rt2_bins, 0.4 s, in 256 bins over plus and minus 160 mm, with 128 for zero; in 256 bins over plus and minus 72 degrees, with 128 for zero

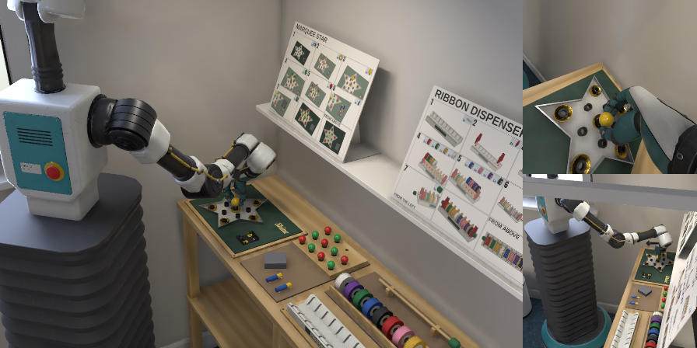R 534 -298 54, 0 -1 -100, 47 88 -1, 27, tips 15 26 125, 24 68 126, 6 68 125, -10 40 66, -22 39 60. Base. Camera -1188 -743 1160, 85 18 -49, 21 -98 1

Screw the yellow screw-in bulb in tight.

0 128 128 128 128 128 126 233 128 135 126 127 124 127 128 123 127 128 128 126 129 128 126 128 128 128
